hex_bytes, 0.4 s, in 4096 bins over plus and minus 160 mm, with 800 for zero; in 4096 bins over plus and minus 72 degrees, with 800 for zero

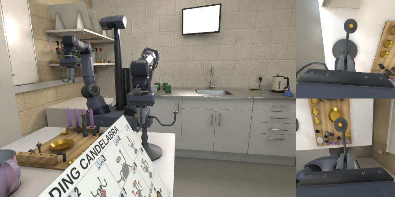R -480 87 1076, -2 99 -11, -99 0 15, 7. L -32 247 724, 0 100 4, -98 0 20, 7. Base. Camera 1330, 0 20 98, 100 1 0

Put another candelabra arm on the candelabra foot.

800800800800800800FF980580484F800800800FFE800800800
